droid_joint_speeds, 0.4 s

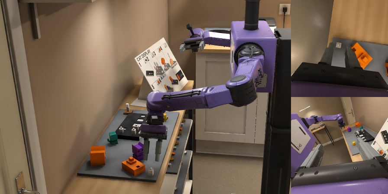R joints 133 127 45 136 126 78 -87, 326 -219 273, 15 99 -7, 97 -16 -19, 94. L joints 87 84 76 106 19 104 80, 449 548 76, 6 56 -83, 99 -11 0, 34. Torso joints 789. Base. Camera 260 1917 893, 13 -91 -38, -99 -13 -4

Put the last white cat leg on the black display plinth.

[0.00, 0.00, 0.00, 0.00, 0.00, 0.00, 0.00, 0.00, -0.05, -0.03, -0.03, -0.07, 0.03, -0.11, 0.06, 0.64, 0.000, 0.000, 0.000, 0.000]
